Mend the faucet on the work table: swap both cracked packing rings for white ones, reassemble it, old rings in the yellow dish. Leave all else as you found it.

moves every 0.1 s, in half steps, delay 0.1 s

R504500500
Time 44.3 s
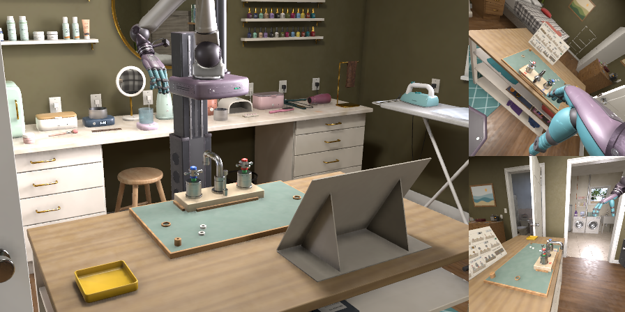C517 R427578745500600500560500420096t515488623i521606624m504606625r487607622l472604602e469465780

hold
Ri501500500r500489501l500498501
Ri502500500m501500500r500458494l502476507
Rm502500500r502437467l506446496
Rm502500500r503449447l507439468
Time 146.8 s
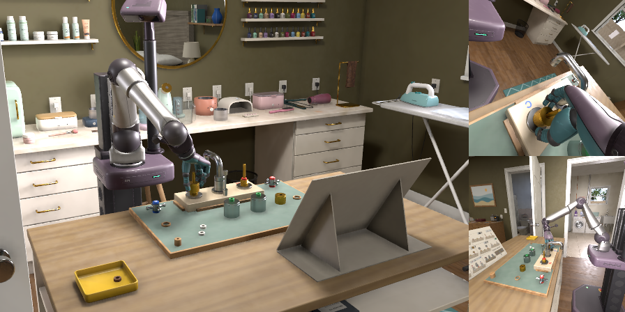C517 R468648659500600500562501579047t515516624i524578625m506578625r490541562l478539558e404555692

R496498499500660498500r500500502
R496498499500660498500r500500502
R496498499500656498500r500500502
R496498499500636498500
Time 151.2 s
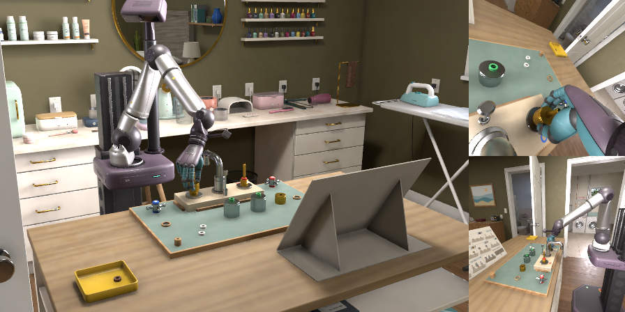C517 R467647658500600501470501404029t516524624i524568625m506568625r490541557l479540552e428547742

R499500502498388499500r500501499l500501499
R499500502498404499500
R499500502500416498500
R498500500500426498500
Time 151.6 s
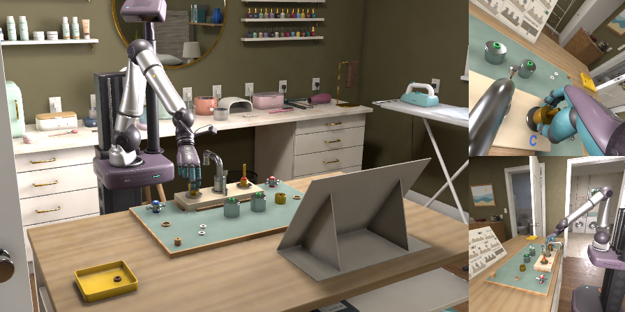C517 R467647658499600500530501405029t516525624i524569625m506568625r490542556l478541551e412542738

R498500500500434498500
R498500500500438498500
R498500500500440500500
R498500500500440500500
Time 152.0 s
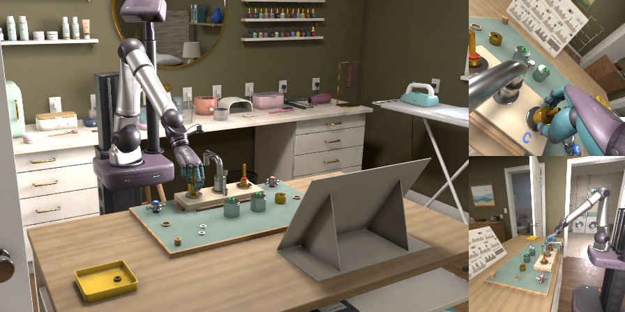C517 R467647658500600500562500421029t515525624i524569625m506568625r490542556l478541551e405541733

R498500500502434500500
R498500500501428498500i497481494r500501500
R499498502501422498500
R500498502503412497500
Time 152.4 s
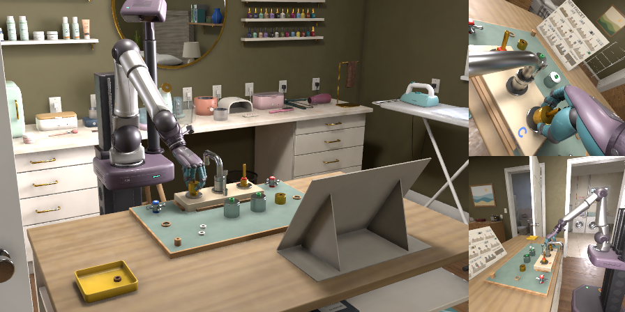C517 R467647658498600499582501442029t516525624i524569625m506569625r490542556l478541551e400541727

R500498502503390497500
R500498502503368497500
R499498502503352497500
R499498502503346497500
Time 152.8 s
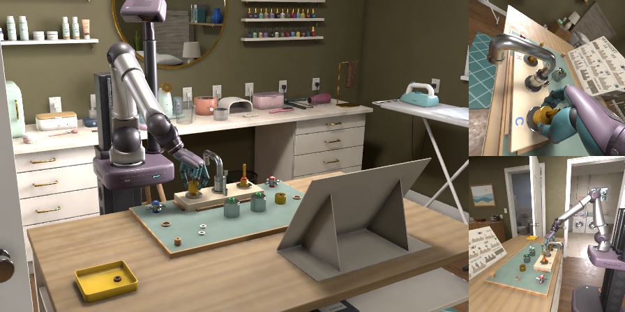C517 R467647658499600498600501500029t515525624i524568625m506568625r490543556l478541551e398544716

R498498500504344499500e528562373
R498498500504342501500
R496498501504342501500
R496498501502342501500t502521494i498489497m500490497
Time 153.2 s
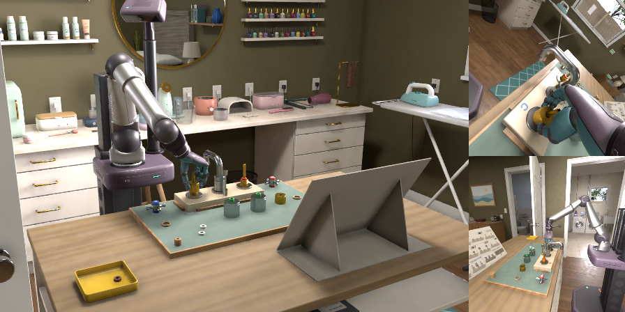C517 R468647658500600498569501573029t515524624i524568625m506568625r490543556l478541551e401551698

R496498501502342501500t500504500i500498500m500498500
R496498501502360501500t500498500i500502500m500502500
R498498500503404503500t500497500i500504500m500504500
R498500499503466503500t500493499i500508500m500508500r500499501l500499501
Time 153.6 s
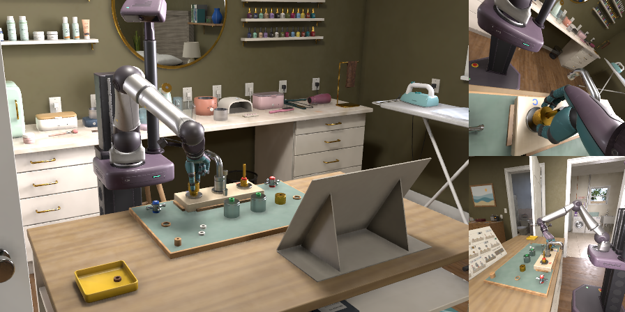C517 R468647658501600498505502600032t516522625i524569625m506569625r490543556l478541551e409561686

R498498500502538501500t499492500i500509500m500510500r500500503l501498503
R496498501502596500500t499495500i500505500m500506500r500499504l501498505
R496498501502632500500t500499500m500502500r500497505e444448549
R496498501502650500500r500497504
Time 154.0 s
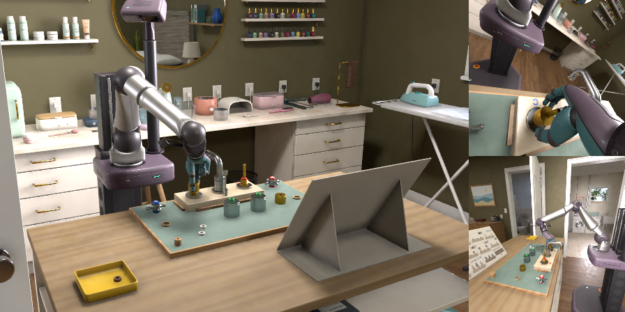C517 R468647658500600499512501599049t515514624i524578625m506578625r490542560l479539555e410562685

R498498500501656498500t500502500r500498504l500500502
R498498499500660498500r500500502
R498496499500660498500r500500502l500500502
R498498499500660498500r500500502
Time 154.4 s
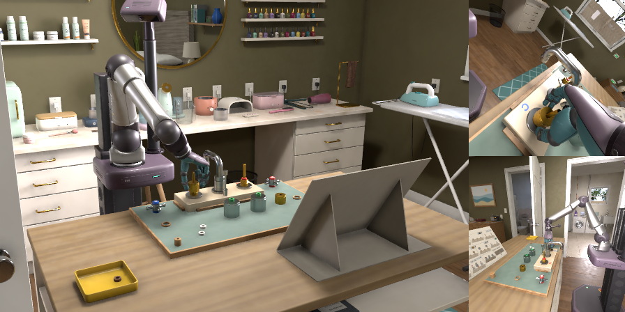C517 R468647659500600499579501561047t515516624i524578625m506578625r490540564l479539557e401552696

R498498499501660498500l500500502
R496498499500652498500r500501501
R496498499500630498500
R494496500500608498500
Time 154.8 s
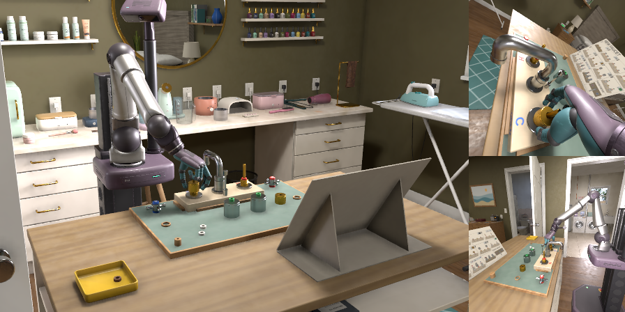C517 R468647658499600500599501486046t515516624i524578625m506578625r490540566l478539559e398544714

R496496499500590498500
R498496500498580499500
R500498502498572499500
R500498502498566499500
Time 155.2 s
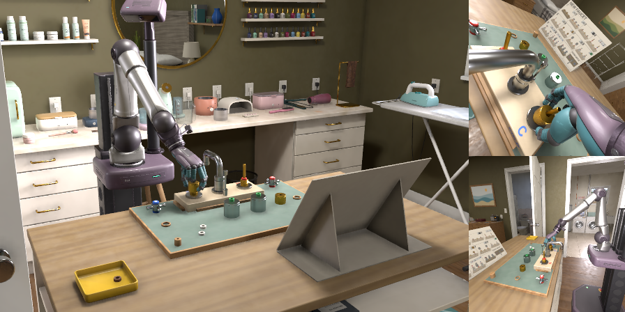C517 R467647658499600501581501441046t515516624i524578625m506578625r490540566l478539559e400541725

R500496502499562496500
R500496500500560498500
R500496500500560498500
R500496500500568500500
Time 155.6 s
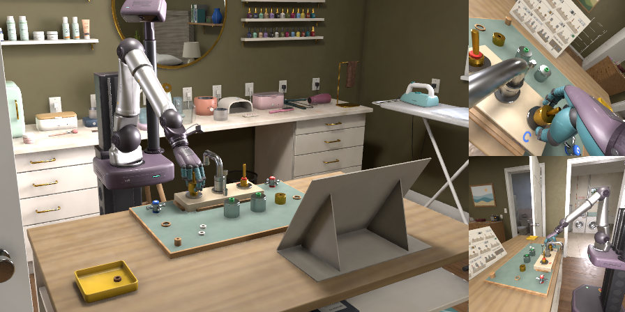C517 R467647659500600500561501421046t515516624i524578625m506578625r490540566l478539559e404541732

R500496500498576499500
R500496498498584499500
R500496498496594499500
R499496496498614500500
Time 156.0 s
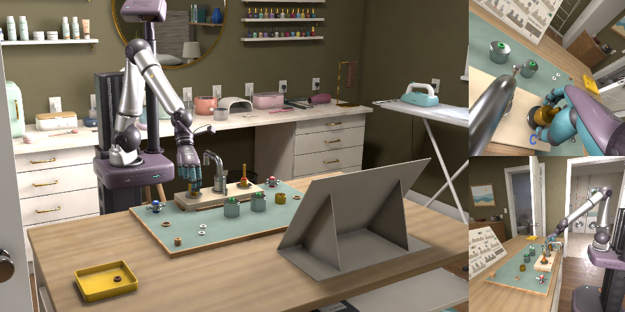C517 R467647659500600501523501403046t515516624i524578625m506578625r490540566l478539559e410541737

R500496498498634500500e616538524
R498498500498648500500
R499498502498654500500
R499500504500656500500
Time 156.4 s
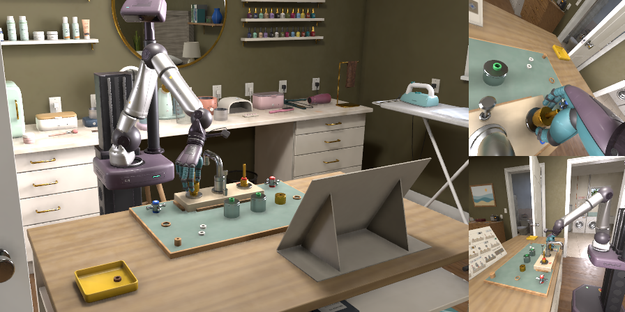C517 R467647658500600500458500409046t515516624i524578625m506578625r490540566l478539559e425546740

R499500504500658500500
R499502504502658500500
R501502504502658500500t500505500i499495500m500495500
R501502504501658498500
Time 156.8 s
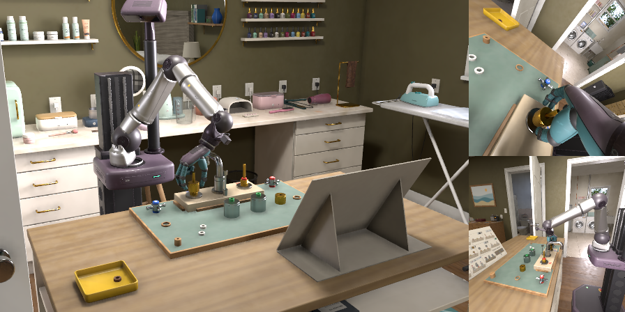C517 R467647658500600499409499459046t515516624i524578625m506578625r490540566l478539559e444557737

R500502502503640497500i500495500m501495500
R500502502504598499500t500504500i500495500m501495500
Ri500495500m500495500
Rt500499500i500495500m500495500
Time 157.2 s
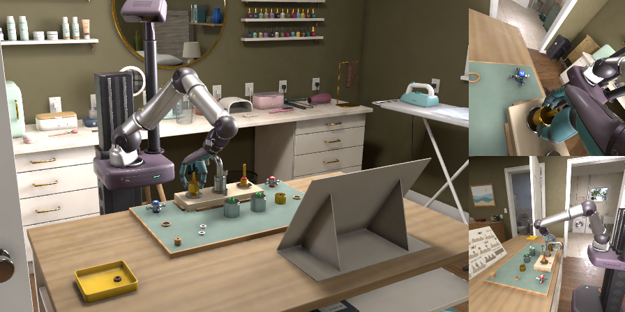C517 R467647658500600498405500531036t515521624i524571625m507572625r490540566l478539559e455567726

R498500500501508498500t500503499i500499499m500498499
R498500500t502518496i499493498m500492497r500500498l501500498
Rt503531490i498487496m499487494r500500497
R498500500500484500500t504534488i498484495m499484493l501500497
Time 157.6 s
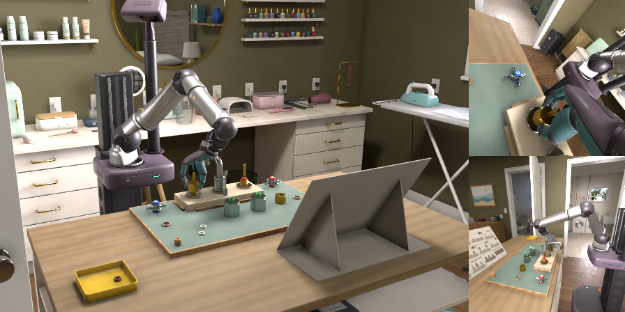C517 R467647658500600500409500540032t515523624i524569625m507570625r490540565l479539559e456568724

R496498501500442500500r500500497
R496498501500398500500t503533488i498483495m499483494r500500497l501500498
R496498501500366500500l500500498
R496498501500350500500r500500497l500500498
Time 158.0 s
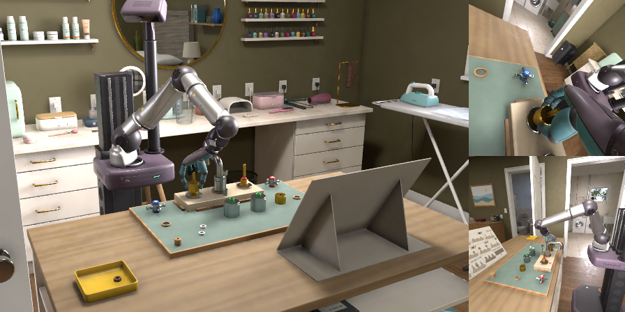C517 R467647658500600500401500512029t515524624i524568625m506569625r491540561l479539556e454566728

R498498500500344500500
R498498500499342502500r500501497l500501498
R499498502499342502500
R499498502498342500500
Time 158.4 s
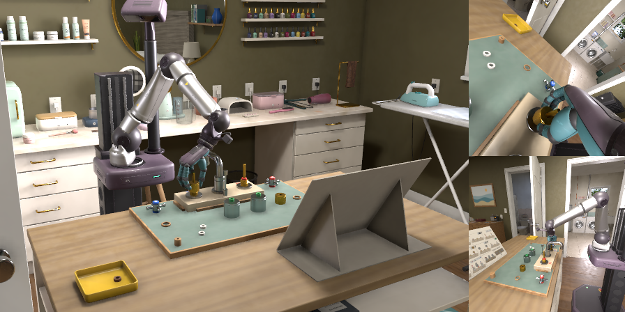C517 R467647658501600500416501446029t515524624i524567625m505568625r491540559l479539554e441554738

R499498502498340500500t503534487r499501498l500501498
R499498502498348500500
R499500502498368500500
R499500502500390500500r500502499l500501499
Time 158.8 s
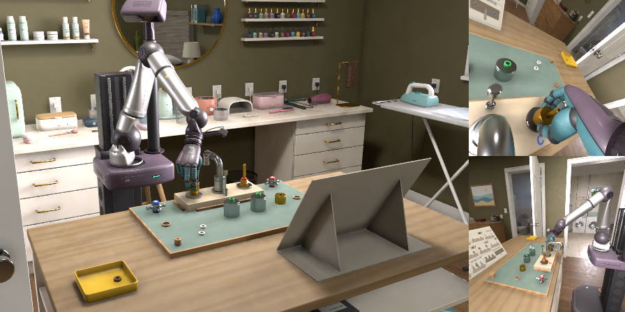C517 R467647658500600501491500400029t515524624i524568625m505568625r490542556l478541551e421545740

R499500502500404498500
R496500501500416498500
R496498501498426499500
R496498501498434499500
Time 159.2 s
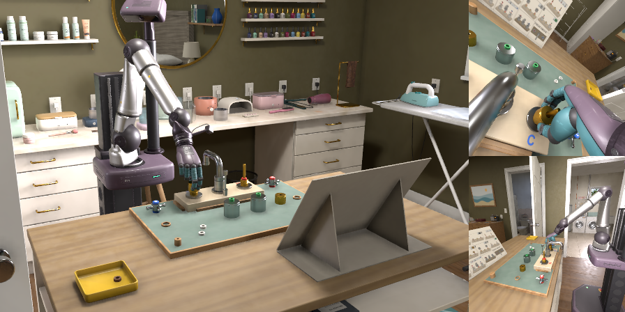C517 R467647658500600501541501409029t515525624i524568625m505569625r490543555l478542550e409541736

R496500501500440498500
R496500501500440500500
R498500500500438500500
R498500500500432500500
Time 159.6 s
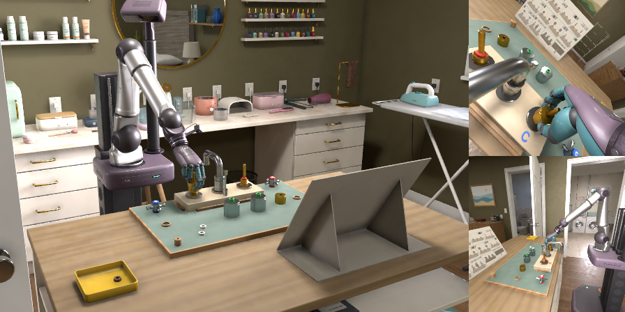C517 R467647658499600500565500424029t515525624i525568625m505569625r490543555l478542550e403541731

R498498500501426498500
R498498500501422498500
R498498500503410497500
R500498500503388497500
